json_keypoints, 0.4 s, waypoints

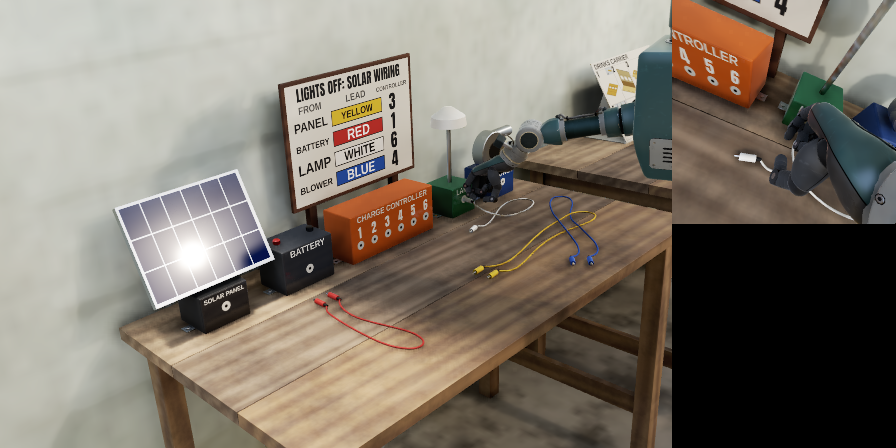R 581 -359 64, 7 32 -94, 96 -27 -1, 13, tips 18 28 106, 17 67 108, 6 43 74, -10 40 66, -22 39 59. Base. Camera -142 1358 770, 53 -76 -37, -84 -54 -8
{"arm": {"points": [571.9, -397.1, 177.5, 565.2, -354.4, 64.4, 596.6, -363.0, 63.9], "thumb": [17.7, 27.5, 106.3], "index": [17.4, 66.6, 107.9], "middle": [6.3, 43.5, 73.9], "ring": [-9.7, 40.3, 66.1], "little": [-21.6, 39.5, 59.2]}, "base": [0.0, 0.0, 0.000]}

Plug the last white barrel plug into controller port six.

{"arm": {"points": [572.3, -382.0, 156.1, 556.4, -341.6, 43.0, 589.0, -341.6, 43.1], "thumb": [17.6, 27.3, 106.2], "index": [17.4, 66.8, 107.8], "middle": [6.3, 43.7, 73.8], "ring": [-9.7, 39.9, 65.6], "little": [-21.2, 39.6, 58.4]}, "base": [-0.1, 0.1, 0.000]}
